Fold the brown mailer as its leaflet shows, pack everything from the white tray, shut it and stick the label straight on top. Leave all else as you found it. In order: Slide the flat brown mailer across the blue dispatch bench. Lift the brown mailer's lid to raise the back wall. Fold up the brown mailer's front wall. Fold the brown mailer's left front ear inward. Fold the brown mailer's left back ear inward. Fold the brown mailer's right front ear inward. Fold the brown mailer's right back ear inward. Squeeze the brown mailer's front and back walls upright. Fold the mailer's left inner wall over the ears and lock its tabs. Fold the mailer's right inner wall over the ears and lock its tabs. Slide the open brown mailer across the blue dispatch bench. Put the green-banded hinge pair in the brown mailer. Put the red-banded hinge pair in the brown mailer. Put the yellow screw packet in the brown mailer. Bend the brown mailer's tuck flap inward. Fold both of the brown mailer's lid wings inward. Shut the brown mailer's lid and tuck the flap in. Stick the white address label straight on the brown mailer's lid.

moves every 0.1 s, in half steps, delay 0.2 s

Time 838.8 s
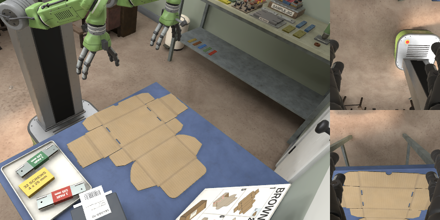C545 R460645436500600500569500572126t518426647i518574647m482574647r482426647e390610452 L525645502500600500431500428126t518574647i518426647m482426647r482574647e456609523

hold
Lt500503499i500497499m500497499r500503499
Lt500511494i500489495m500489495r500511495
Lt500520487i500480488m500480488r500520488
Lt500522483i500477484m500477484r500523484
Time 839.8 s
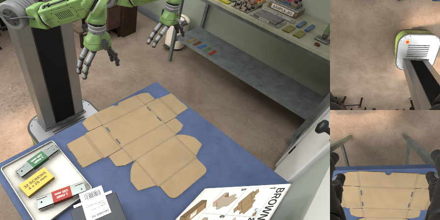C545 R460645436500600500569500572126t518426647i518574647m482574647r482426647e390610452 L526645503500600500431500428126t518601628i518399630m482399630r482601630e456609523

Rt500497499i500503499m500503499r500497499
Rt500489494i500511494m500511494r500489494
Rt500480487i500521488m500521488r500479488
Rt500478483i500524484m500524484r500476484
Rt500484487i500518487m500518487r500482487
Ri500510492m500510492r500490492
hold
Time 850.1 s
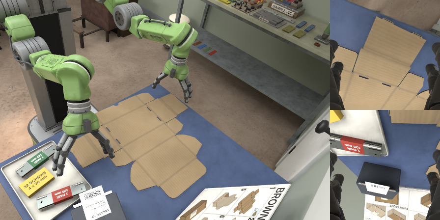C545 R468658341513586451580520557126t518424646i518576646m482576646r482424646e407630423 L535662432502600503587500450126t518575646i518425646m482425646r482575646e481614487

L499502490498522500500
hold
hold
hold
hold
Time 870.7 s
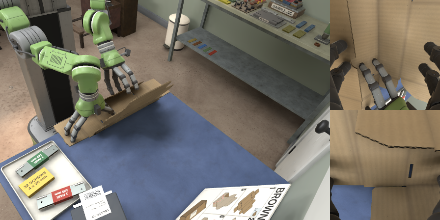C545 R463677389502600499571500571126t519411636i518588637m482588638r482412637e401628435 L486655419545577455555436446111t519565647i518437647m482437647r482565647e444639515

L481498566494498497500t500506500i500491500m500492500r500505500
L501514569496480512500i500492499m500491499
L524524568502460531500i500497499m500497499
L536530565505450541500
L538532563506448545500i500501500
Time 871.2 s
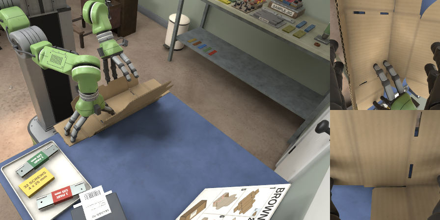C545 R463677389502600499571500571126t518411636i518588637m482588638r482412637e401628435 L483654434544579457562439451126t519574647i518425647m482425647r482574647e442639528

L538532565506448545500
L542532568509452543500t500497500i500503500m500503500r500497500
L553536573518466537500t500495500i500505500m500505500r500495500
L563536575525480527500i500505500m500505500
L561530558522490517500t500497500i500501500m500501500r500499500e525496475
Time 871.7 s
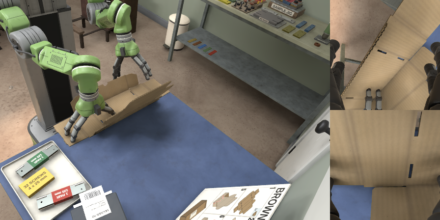C545 R463677389502600499571500571126t519411636i518588637m482588638r482412637e401628435 L493663452524594478595472484126t519572647i518428647m482428647r482572647e442636527

L552520533513492508500t500499500i500502501m500502501r500498501e523502479
Re498506502 L550510502500482498500t500501500i500501501m500501501r500499501e523506481
Re498502502 L549504480491464495500t500503500i500498500m500498500r500502500e521504478
L544502469488448498500t500505499i500494499m500494499r500506499
L535504466493440505500
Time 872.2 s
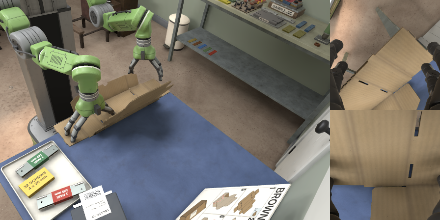C545 R463677389501600499571500571126t519411636i518588637m482588638r482412637e401629435 L507668462516598490598483495122t519570647i518432648m482432647r482568648e448634521

L519506464500436512500m500497500
L501506460506436517500t500501500m500499500
L480502455512444516500
L460500453515454512500
L445500461511466507500
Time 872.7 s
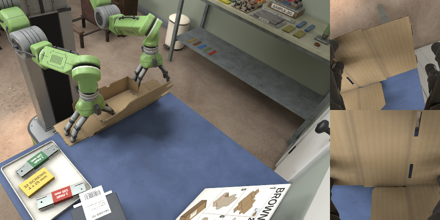C545 R463677389501600499571500571126t519411636i518588637m482588638r482412637e401628435 L513670453511599497588491546126t519574646i518426646m482426647r482574646e456631511

L439500472504474502500m500500499
L457500486i500494498m500501500
L482500496500494500500
Li500496498
hold
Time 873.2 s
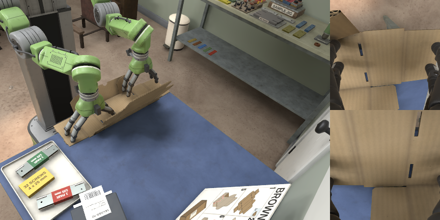C545 R463677389502600499571500571126t518411636i518588637m482588638r482412637e401628435 L501670446507600505576491565126t519574646i518427647m482426646r482574646e456625505

Li500497499
hold
Li500499500
L498502498
hold
Li500501500
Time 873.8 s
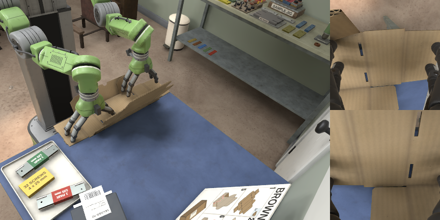C545 R463677389501600499571500571126t519411636i518588637m482588638r482412637e401628435 L501670446507600506575491565126t519574646i518424646m482426646r482574646e456625505

hold
hold
Li500501501
hold
Li500502501
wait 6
L506500503
L540498521500494500500
L578496540500486500500
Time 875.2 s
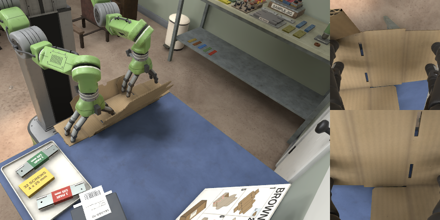C545 R463677389501600499571500571126t519411636i518588637m482588638r482412637e401628435 L501670446507600506575491565126t519574646i518426647m482426646r482574646e456625505

L598494551500484502500
L603492547498484502500t500502499i500497499m500497499r500502499
L603492533498484504500t500506497i500494497m500494497r500506497
L601492511499484506500
L598498476502486512500i500496497
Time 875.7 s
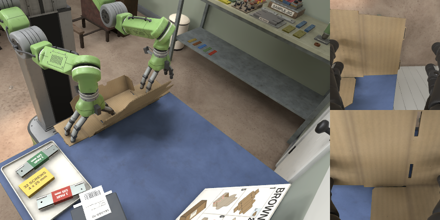C545 R463677389501600499571500571126t519411636i518588637m482588638r482412637e401628435 L522669456504600505568494573126t519575646i518425646m482425646r482575646e464624505

L591504447506488517500
L579506437508490517500i500499499
L560504441506492515500
L528502453504492513500
L501500462503490510500
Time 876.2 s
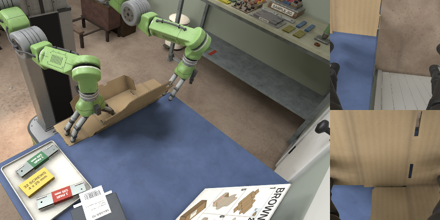C545 R463677389501600499571500571126t519411636i518588637m482588638r482412637e401628435 L545670448489599509559499580126t519580643i518420643m482420643r482580644e488611491

L469504474503488510500
L449504485503484510500
L438506510503482508500
L440508531501482506500
L440510541499482504500
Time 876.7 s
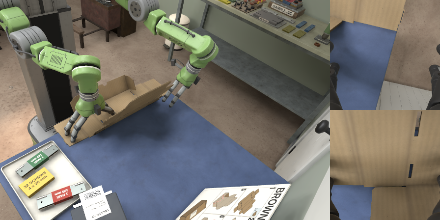C545 R463677389501600499571500571126t519411636i518588637m482588638r482412637e401628435 L540671441478597511550502586126t519580643i518420643m482420643r482580644e496601483

L438508541498482500500
L433508536495486491500
L430506525492494483500t500497501i500502501m500503501r500497501
L431502503490508470500t500496501i500503501m500505502r500494502
L436496478487524460500t500495502i500505502m500506503r500493503
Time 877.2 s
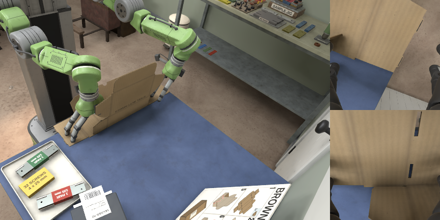C545 R463677389501600499571500571126t519411636i518588637m482588638r482412637e401628435 L525673451479598504537504593126t519580643i518420643m482420644r482580644e481610495

L443492458489534458500
L455490446495536463500t500496502i500504502m500505502r500495502
L472492434497534475500t500496502i500503502m500505502r500495502
L489498432498530486500t500496502i500504502m500502501
L498500453497518494500t500501500i500499500m500492498r500503499
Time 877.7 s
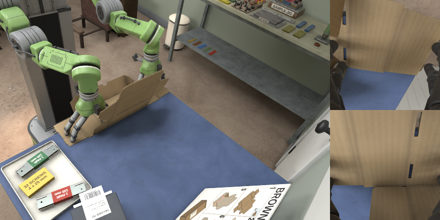C545 R463677389501600499571500571126t518411636i518588637m482588638r482412637e401628435 L512671443512599496557496582126t519574646i518426646m482432648r482572647e459621505

Li500498500m500490497
Lm500491497r500504499
hold
Lm500497498
Lm500498499
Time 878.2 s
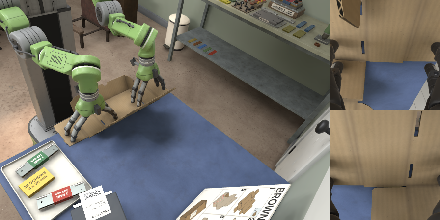C545 R463677389501600499571500571126t519411636i518588637m482588638r482412637e401628435 L511671435515599493566495575126t519574647i518426647m482424646r482574646e459622502

Lm500499499
hold
Lm500501500
Lm500502501
hold
L498498500502500500500t500503499i500497499m500499500r500503499
Re496504501 L489498507511504507500t500509495i500492495m500493496r500509495e505498489
L480498514519510512500t500513491i500487491m500486490r500513491
L476502513516510514500t500510493m500486489
L478506511510508513500i500493495m500489491
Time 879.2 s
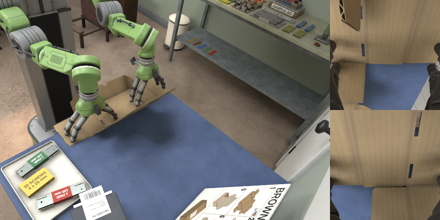C545 R463677389501600499571500571126t519411636i518588637m482588638r482412637e401628435 L510671436512599497567494574126t519580643i518421644m482420644r482579644e459622501

L477520509500504512500t500502499m500497498r500503498
L479530507493502511500m500502502
L485534506m500503503
L494526503498500504500
L498516500
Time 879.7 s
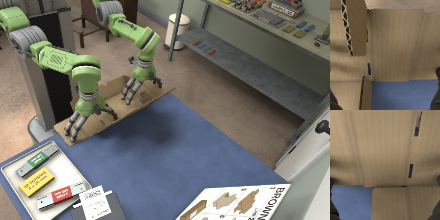C545 R463677389501600499571500571126t519411636i518588637m482588638r482412637e401628435 L504675439501600500571499570126t519588638i518412638m482410636r482588638e460621501

Lm500501501
hold
Lm500502501
R494516503
R491502505502500502500 Lr500500501
R489488507 Lt500499501
R490474501500498502500 Li500500501m500502501r500499501
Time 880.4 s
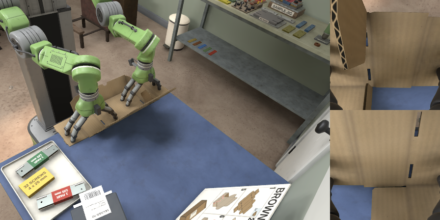C545 R463677389502600499571500571126t518411636i518588637m482587638r482412637e401628435 L504677439500600499571500570126t519589637i518412637m482411637r482588637e459623502

R489464489498492500500t500501501 Lt499498501
R472466466496486501500r500502501 L498506504500498500500m500502501
R448476449494482503500t500499500i500501500m500502500r500498500 L498508504500496500500r500498501
R426482432491480505500t500504504i500495504m500497503r500503503
R417484427491476505500t500510507i500491506m500491506r500509506 L496508503500496500500t500498501i500501500
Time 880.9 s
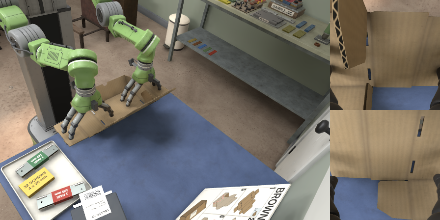C545 R459671387501600498567501574126t518413638i518584640m482583640r482417640e400626435 L504677439500600499571500570126t518589637i518411638m482412637r482589638e459623502

R424486444494474503500t500512508i500489506m500488506r500512506 L496510503
R439490472496472503500t500512505i500488504m500488504r500512504 L496514503
R458496499498472504500t500509502i500496502m500494502r500504502 L498514504t500497502
R479498507498482504500t500506500i500496500m500496500r500505500 L498514504t501497502r500497501
Rt500495498i500495501m500495501r500505501 L498514504502496500500t501496503i500501501
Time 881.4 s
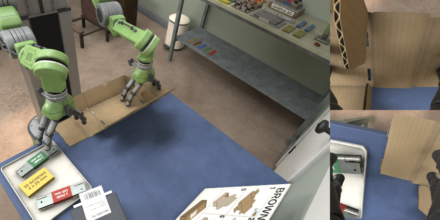C545 R441668372499600492550507586126t518426646i518573646m482573646r482427646e393628433 L504677439501600499570501571126t518589637i518412637m482412637r482589637e459623503

Ri500500499m500499500r500500499 Li500502501
R502502500500500500500t500501500i500499500m500499500r500501500 Lm500503502r500497502
R500500500t500507502i500495501m500495501r500505501 L500500500500500500500t501496502
Rr500506502
Rt500505501i500495501m500495501r500505501 Li500502502
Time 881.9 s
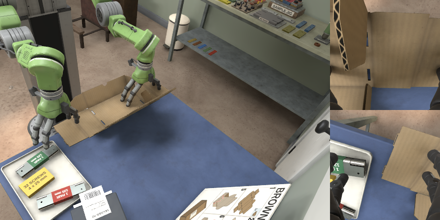C545 R438668373498600491542509590126t518426646i518569647m482568647r482431647e392629434 L504677439501600499570500571126t518589638i518411637m482411637r482588637e459623502

Ri500497501
Rt500502500
Rt500498499i500505498m500506498r500494498 Lr500499501
R489500511500488502500t500497499 L498510504i500502501
R475502523502472502500m500505499r500495499 L496518503500498500500t500498501
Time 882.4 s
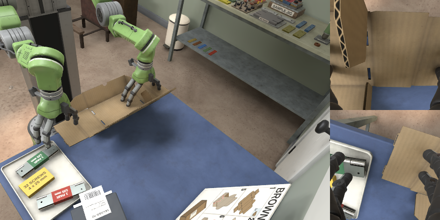C545 R438668373498600491543509590112t518435647i518562648m482562648r482438648e392629434 L504677439501600499570500571126t519587638i518412638m482412638r482587638e459622502

R461504539501454504500i500502500 L495520505t500498501
R451504550503442506500 Lr500499501
R459504553501440504500 L497520506
R473502551502450502500
R501504553498462500500 Lm500501501
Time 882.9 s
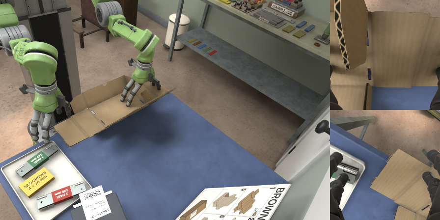C545 R431668380498600492515509599120t518432646i518568647m482568647r482432647e386631441 L504677439501600498570500571126t518588638i518412638m482412638r482588638e459623502

R529502554493474493500 Li500503501
R543502544491488489500 Lt500497502
R541500525491498489500i500501500m500501500 Lr500498500
R539500497494514487500t500497500i500503500m500503500r500497500 L497520506502498502500i500503502
R536500472494528483500t500499500i500501500m500501500r500499500
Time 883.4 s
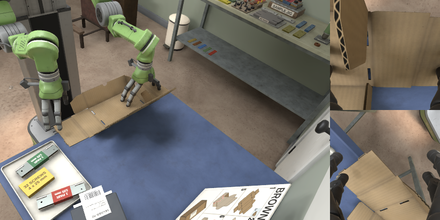C545 R433669393505599487485513598120t518432646i518568647m482568647r482432647e379635450 L504677439501600499570500571126t519588638i518412637m482412638r482588638e459623502

R533502460498546486500t500495500i500504500m500505500r500495500
R535504462505558491500 Lr500499501
R538504475512566498500i500503500m500503500
R537506491516566504500 Lm500502501
R543504514515560510500m500499501
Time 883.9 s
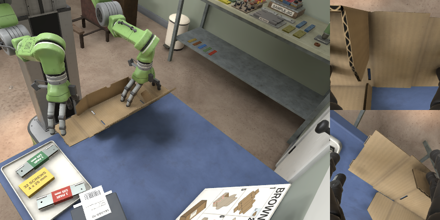C545 R442669387510598483515516598126t518427646i518573647m482575646r482427646e383636447 L504677439501600499570500571126t518588638i518412637m482412638r482588637e459623502

R548502536514550516500 Li500503503
R542498554508540513500 Lr500498502
R530500562503528506500
R516502550502516500500
R505502525i500505498m500499500 Li500504502
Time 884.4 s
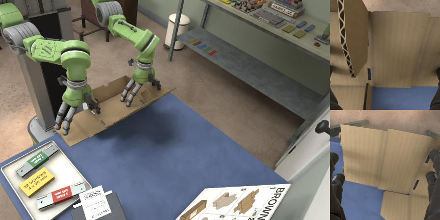C545 R452670391495600492558509581126t518426646i518570648m482575647r482426647e395627440 L504677439501600499570500571126t519588638i518411638m482412638r482588638e459623502

R499500506502502500500i500505498 Lt500497502
R500500500
R500500500500500500500 Lr500498501
hold
Ri500502499 Li500504502
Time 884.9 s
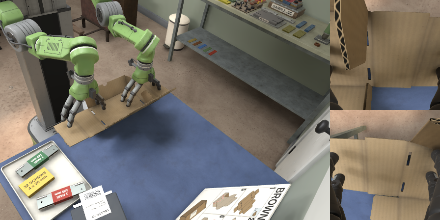C545 R454670398494600494564509576126t518426646i518574647m482574647r482426647e395626442 L504677439501600499570500571126t519588638i518412638m482412638r482588638e459623502

hold
Lt499496502
Ri500501499 Lr500498501
R502500500
Lt500496503i500505503
Ri500500501
hold
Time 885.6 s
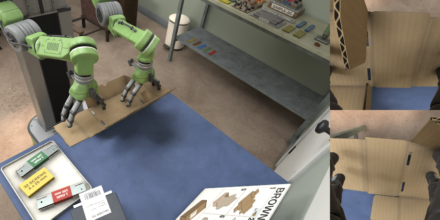C545 R454670398495600493564509576126t518426646i518575646m482574647r482426647e395627442 L504677439501600499570500572126t518588638i518412637m482412638r482588638e459623502

Ri500499500
Ri500499500
Ri500499500 Lt500496502
Ri500499500
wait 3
Ri500499501
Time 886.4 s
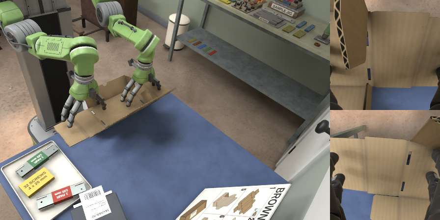C545 R454670398495600493564509576126t518426646i518574646m482574647r482426647e395627442 L504677439501600499570500571126t518588638i518412637m482412638r482588638e459622502

hold
Li500506503
hold
R495500489500502500500
R476498453500510500500 Li500506504
R458496416500516500500 Lm500502502
R451494397500516498500
R457492396502514498500t500497498i500504498m500504498r500496498
R473490396504516499500t500494497i500507496m500506496r500494497
